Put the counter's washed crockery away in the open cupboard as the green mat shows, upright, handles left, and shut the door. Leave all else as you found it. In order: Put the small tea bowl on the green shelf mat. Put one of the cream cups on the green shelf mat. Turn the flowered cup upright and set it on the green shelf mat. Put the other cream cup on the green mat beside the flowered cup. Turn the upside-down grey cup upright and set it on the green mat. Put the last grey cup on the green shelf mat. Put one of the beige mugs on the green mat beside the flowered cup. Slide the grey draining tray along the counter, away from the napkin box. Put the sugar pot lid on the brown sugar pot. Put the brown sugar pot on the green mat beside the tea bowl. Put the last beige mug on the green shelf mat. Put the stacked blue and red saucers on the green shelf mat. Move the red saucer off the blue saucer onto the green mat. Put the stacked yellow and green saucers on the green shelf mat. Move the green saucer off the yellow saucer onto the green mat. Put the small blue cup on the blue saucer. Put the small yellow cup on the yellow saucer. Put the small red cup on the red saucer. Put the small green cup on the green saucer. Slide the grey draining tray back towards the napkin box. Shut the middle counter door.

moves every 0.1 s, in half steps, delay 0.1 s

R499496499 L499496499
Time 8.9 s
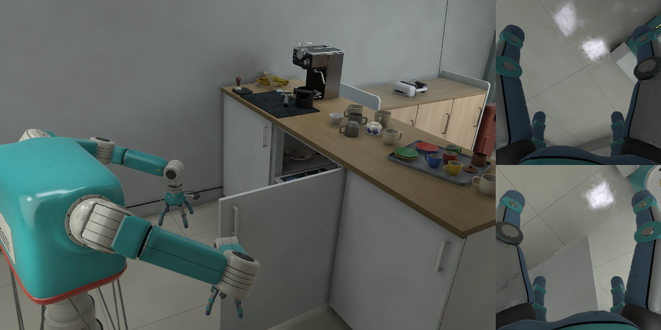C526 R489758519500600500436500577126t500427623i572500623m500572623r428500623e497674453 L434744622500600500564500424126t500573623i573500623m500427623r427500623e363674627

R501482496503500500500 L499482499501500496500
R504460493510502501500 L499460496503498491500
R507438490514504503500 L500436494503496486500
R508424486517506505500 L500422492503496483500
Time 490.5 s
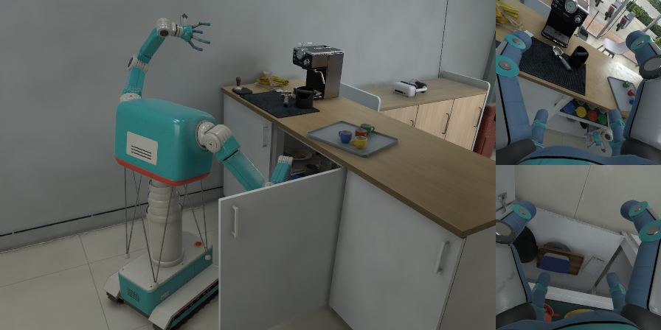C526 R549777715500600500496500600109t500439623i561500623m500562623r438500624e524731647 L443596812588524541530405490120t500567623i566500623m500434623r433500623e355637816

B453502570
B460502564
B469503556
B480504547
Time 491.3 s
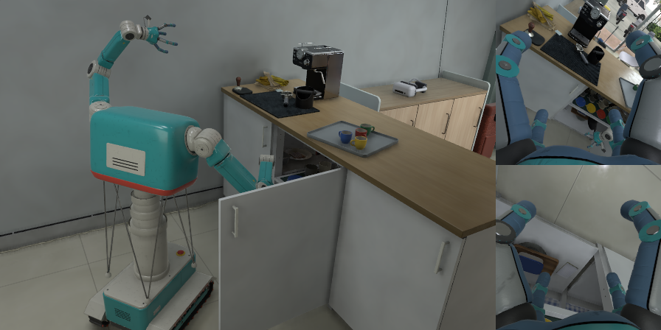C526 R529777718500600500477500597109t500439623i561500623m500562623r438500624e517730647 L407596793579524557532405496120t500567623i566500623m500434623r433500623e319637781

hold
hold
hold
B500500500
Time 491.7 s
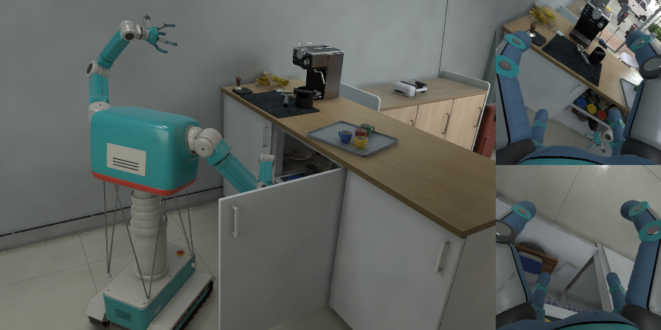C526 R529777718500600500478500597109t500439623i561500623m500562623r438500624e517730647 L407596793578524557532405497120t500567623i566500623m500434623r433500623e319636780

R499494504
R499486513501498501500
R498478526503494500500e512488520
R496470535503492500500e520482528
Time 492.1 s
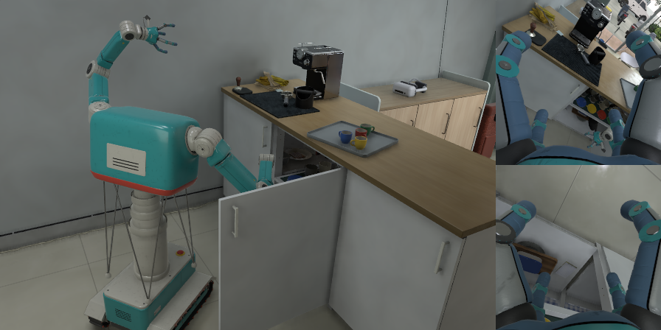C526 R529776720499600500477499597109t500439623i561500623m500562623r438500624e518730648 L407596793578524557532405497120t500567623i566500623m500434623r433500623e319636780

R497460544503490500500e523476539
R495450554504488501500e526472548
R495438559506488500500e529462553
R495430562504486499500e531454557
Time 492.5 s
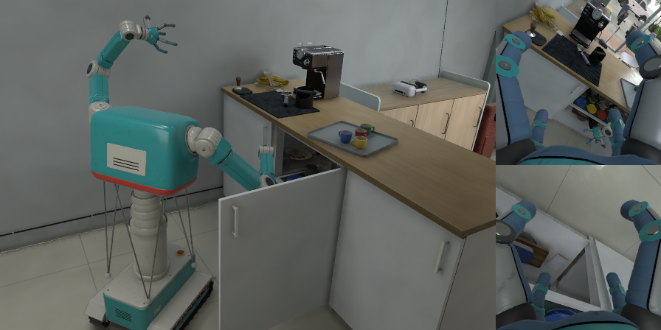C526 R528768730499600503470497595109t500439623i561500623m500562623r438500624e523725656 L407596794578524557532405497120t500567623i566500623m500434623r433500623e319636780

R495418565504486499500e531444563
R494410564503486497500e531436563
R495402559504486496500e529428562
R498396557504488496500e526422559
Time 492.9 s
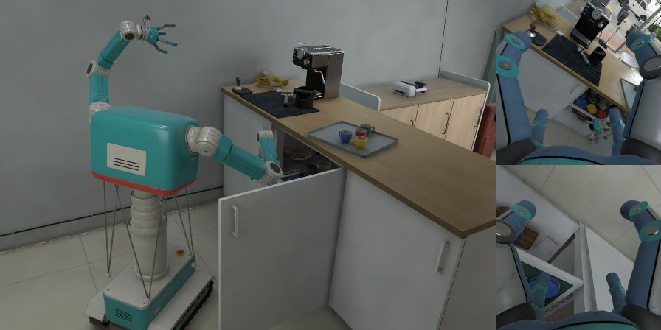C526 R527752744500600506460495592109t500439623i561500623m500562623r438500624e529714669 L407596794578524557532405497120t500567623i566500623m500434623r433500623e319636780

R498390551503490494500e522416555
R499382544503492494500e519408549
R499380535503494494500e516404541
R500382528503494494500e512406531
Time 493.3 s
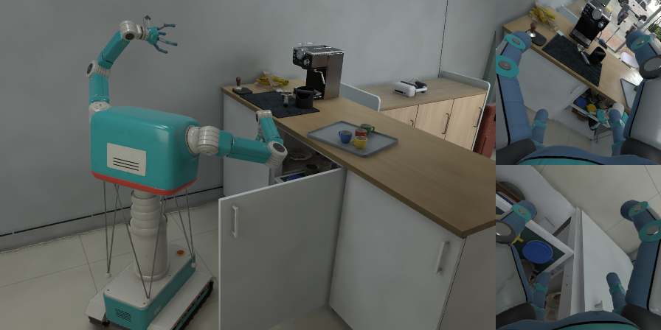C526 R527729755504600508453495588109t500439623i561500623m500562623r438500624e534695681 L407596794578524557532405497120t500567623i566500623m500434623r433500623e319636780

R502380521504496496500e507408524
R499382513504498496500e505410515
R500388506504500496500e502414510
R500394500506502497500e500420503
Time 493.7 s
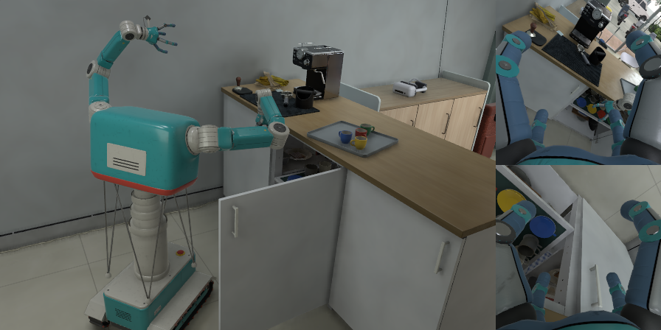C526 R527704760508599511450494586109t500439623i561500623m500562623r438500624e536675687 L407596794578524557532405497120t500567623i566500623m500434623r433500623e319636780

R499402496e497428497
R498412493504502499500e496436496
R498422490504502499500e497446492
R500436489504504499500e497458489
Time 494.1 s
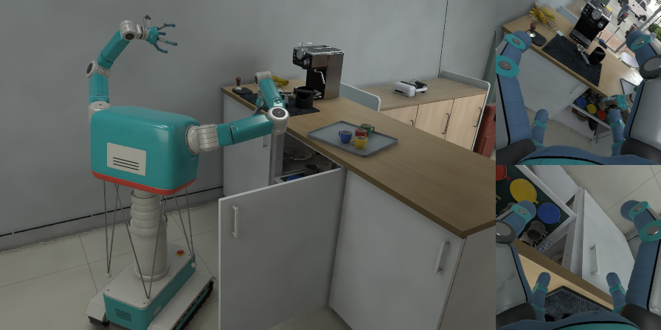C526 R527683760509599514451492587109t500439623i561500623m500562623r438500624e536659687 L407596793578524557532405497120t500567623i566500623m500434623r433500623e319636780

R498446490e496464493
R497460492503502500500e497476494
R498474493e499486496
R499486496501500501500e500492494
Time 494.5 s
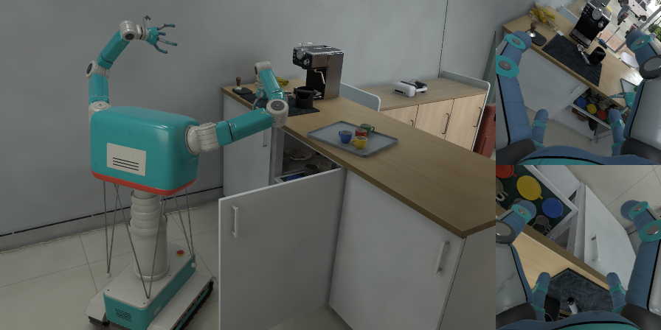C526 R526672758510598516453491588109t500439623i561500623m500562623r438500624e535651686 L407596794578524557532405497120t500567623i566500623m500434623r433500623e319636780

hold
hold
hold
hold
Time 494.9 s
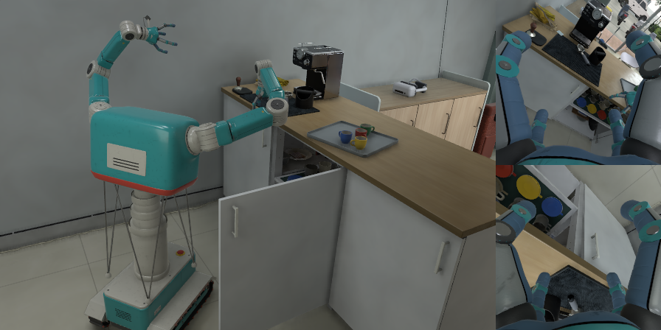C526 R526670758510598517453490588109t500439623i561500623m500562623r438500624e535650685 L407596794578524557532405497120t500567623i566500623m500434623r433500623e319637780

B505500494
B515500483
B525499468
R503500500 L504500501 B535498452
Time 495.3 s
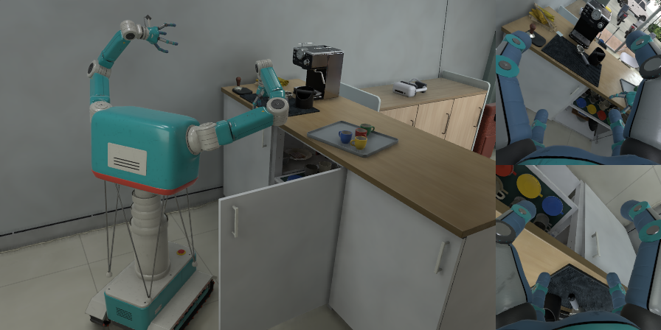C526 R528670759510598517453490588109t500439623i561500623m500562623r438500624e536650687 L408595796579524557531405496120t500567623i566500623m500434623r433500623e321636783

R506496497 B544496443
B552494437
R501498499 B559492433
R501500499 B564490434
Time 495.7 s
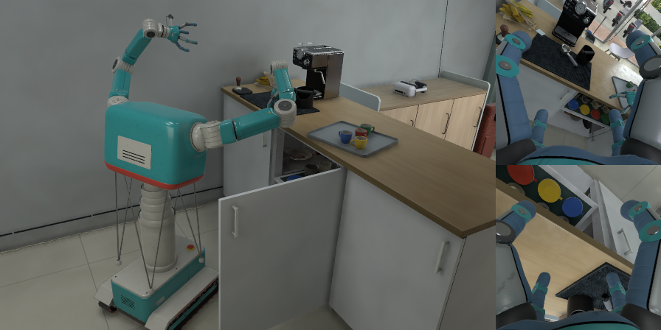C526 R549670752513598515468490594109t500439623i561500623m500562623r438500624e545650680 L437596808587524543531405491120t500567623i566500623m500434623r433500623e349637810

L504498501 B568488437
B569486444
B568485446
B565483449
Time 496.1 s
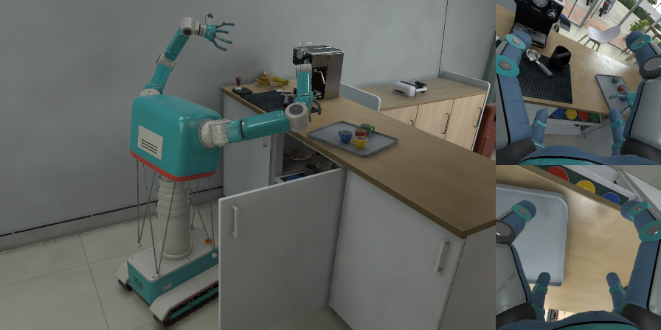C526 R578670738516598511493490599109t500439623i561500623m500562623r438500624e556650668 L484596820595524520528405484120t500567623i566500623m500434623r433500623e399636844

B561481454
B556480460
L499498499 B547479468
B540477477
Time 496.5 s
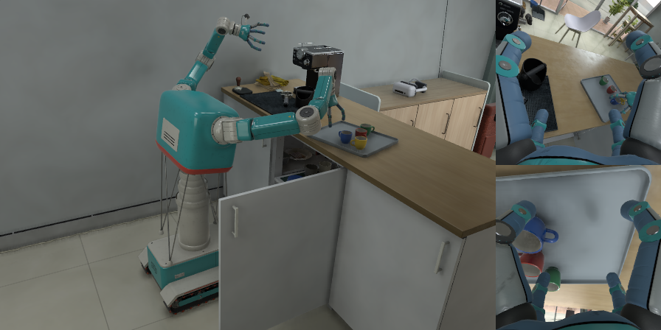C526 R602670723517598507514490599109t500439623i561500623m500562623r438500624e566650659 L528596823597524500524405479120t500567623i566500623m500434623r433500623e449636864

R496494499 B531476487
B520475499
B510473511
R494492500 L490494499
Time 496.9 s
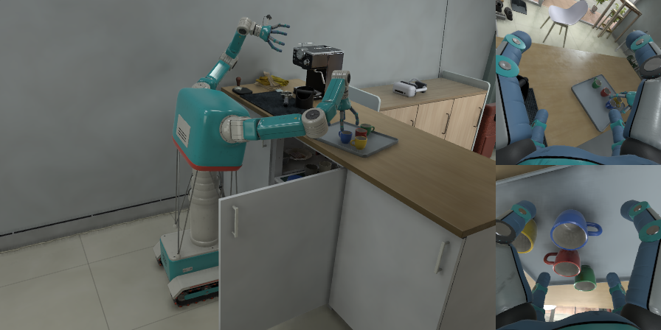C526 R614670713518598506525490596109t500439623i561500623m500562623r438500624e572650655 L551596821596524489521405476120t500567623i566500623m500434623r433500623e476636871

hold
hold
hold
hold
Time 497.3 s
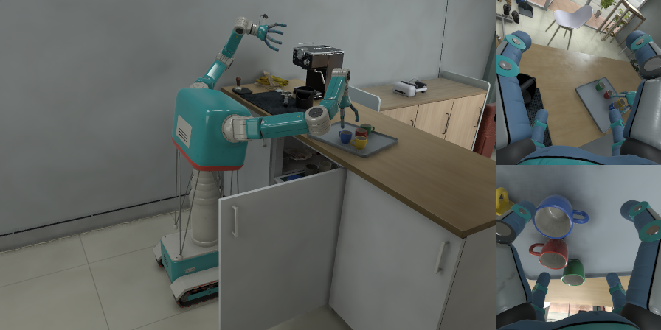C526 R615670720518598506520490597109t500439623i561500623m500562623r438500624e574650660 L546596825597524493522405477120t500567623i566500623m500434623r433500623e470636871

hold
L497496497
hold
hold
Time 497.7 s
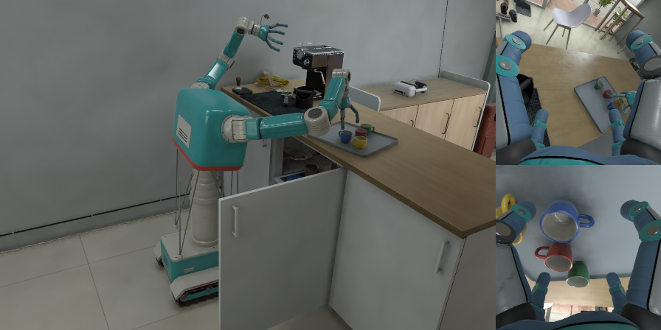C526 R614670718518598506521490597109t500439623i561500623m500562623r438500624e573650658 L547596824597524492522405477120t500567623i566500623m500434623r433500623e472636871

R500498497t500501500i499500500m500499500 B500500500
R506506491500502503500t500510500i491500500m500490500r508500500e497496494
R510514484500504506500t500513500i488500500m500488500r511500500e494492489
R514524483497506509500i488500500m500488500r511500500
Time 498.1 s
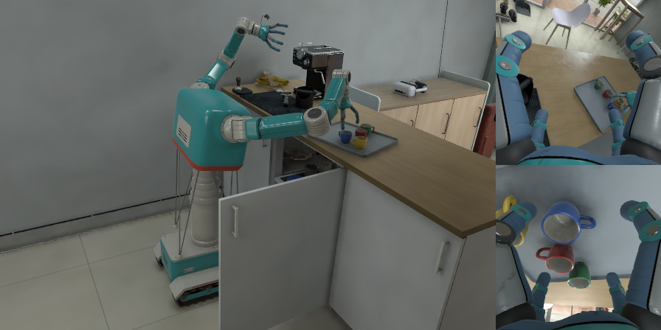C526 R615671717517598506522490597106t500441623i560500623m500560623r439500624e573650657 L547596823597524492522405477120t500567623i566500623m500434623r433500623e472636871

R517532483497506511500i488500500m500489500r511500500 L499498501
R512536484496504513500t500503500i495500500m500495500r509500500
R508536489496502513500t500503500i495500500m500495500r504500500 L496496499
R503534494495502511500t500505500i497500500m500497500r504500500e503508506
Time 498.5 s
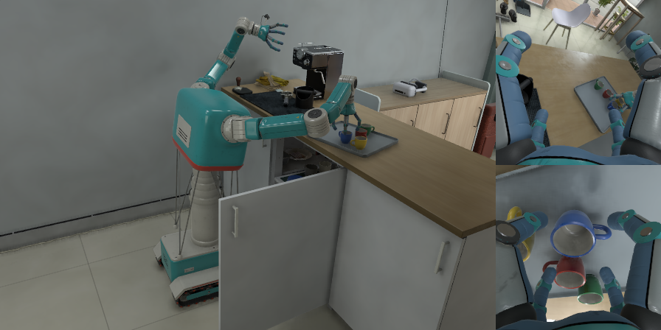C526 R618678714509599504527494596081t500452623i546500623m500546623r453500624e573651657 L547596824597524492522405477120t500567623i566500623m500434623r433500623e472636871

R501530499496500510500t500498500i493500499m500493499r506500499e502496507
R500524500497500509500t500499500i498500500m500498500r502500500
R499518499499500507500t500502500i498500500m500497500r502500500
R497508500t500508500i494500500m500494500r506500500
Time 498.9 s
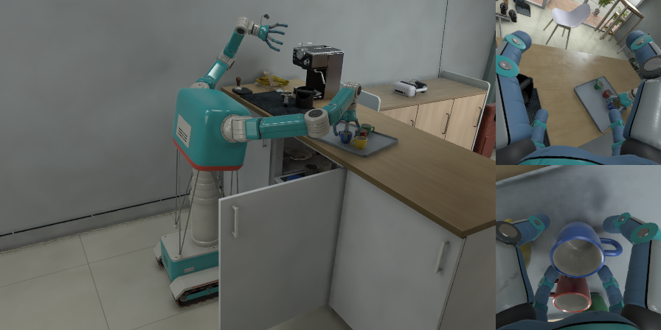C526 R619686713501600500527499596076t500453623i542500623m500542623r458500623e574652659 L547596824597524492522405477120t500567623i566500623m500434623r433500623e472636871

R497500500t500501500i499500500m500499500r501500500
Rt500501500i502500500m500503500r498500500
R499498499
R500498497m500503500r497500500
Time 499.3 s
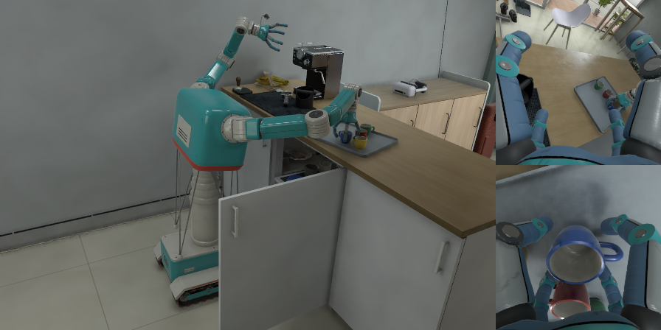C526 R619686713500600500527500596070t500456623i540500623m500540623r459500623e574652659 L547596824597524492522405477120t500567623i566500623m500434623r433500623e472636871

R499496496r499500500 L499498499
Rt500505500i495500500m500495500r505500500
Ri495500500
Rt500505500r505500500
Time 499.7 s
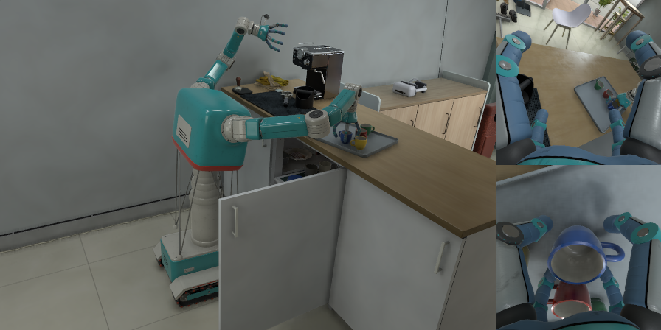C526 R619686713500600500527500596071t500457623i542500623m500542623r457500623e574653659 L547596824597524492522405477120t500567623i566500623m500434623r433500623e472636871

Rt500505500i495500500m500495500r505500500
Rt500505500i495500500m500495500r505500500
Rt500505500i495500500r505500500
Rt500505500i495500500m500495500r505500500
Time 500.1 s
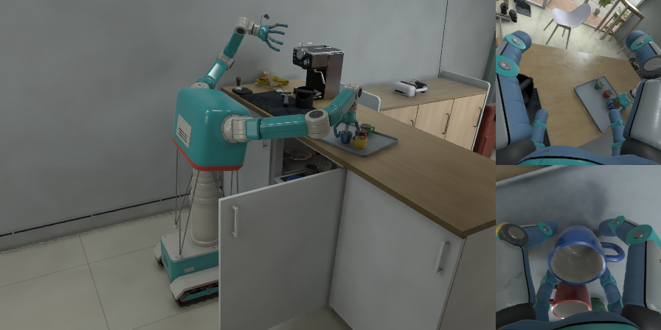C526 R619686713500600500527500596057t500465623i535500623m500536623r464500623e574653659 L547596824597524492522405477120t500567623i566500623m500434623r433500623e472636871

Rt500505500i495500500m500495500r506500500
Rt500505500i495500500r506500500
Rt500505500i495500500m500495500r506500500
Rt500501500i499500500m500499500r502500500
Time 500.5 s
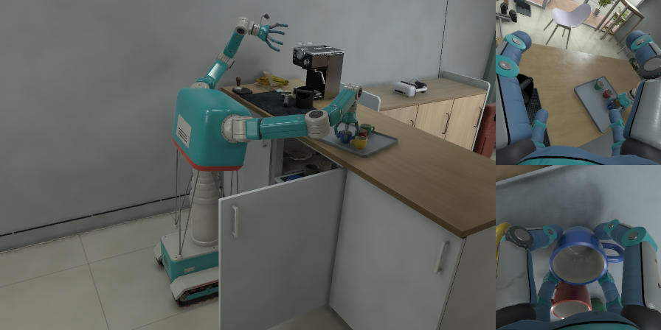C526 R619686713500600500527500596049t500469623i531500623m500532623r469500624e574653659 L547596824597524492522405477120t500567623i566500623m500434623r433500623e472636871

Rt500506498i492500498m500492498r509500497
Rt500511496i484500495m500484495r517500494
Rt500515494i479500492m500479492r522500491
hold
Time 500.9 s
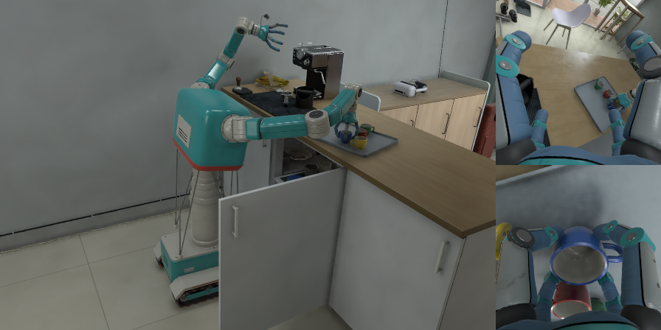C526 R619686713500600500527500596046t500471623i530500623m500531623r470500623e574653659 L547596824597524492522405477120t500567623i566500623m500434623r433500623e472636871

Rr520500492
hold
hold
R499488499
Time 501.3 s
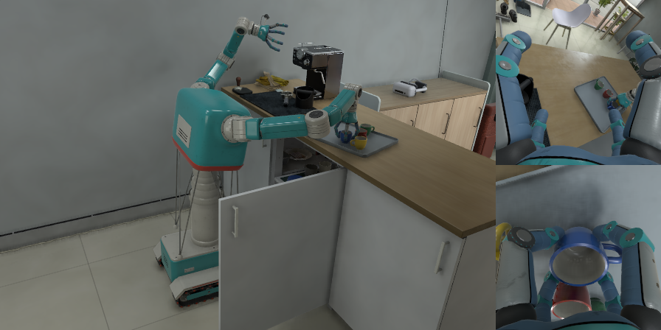C526 R619686713500600500527500596045t500472623i529500623m500530623r471500623e574653659 L547596824597524492522405477120t500567623i566500623m500434623r433500623e472636871

R499478499501500496500
R497466500503500489500
R496456499503500483500
R489448497507500476500
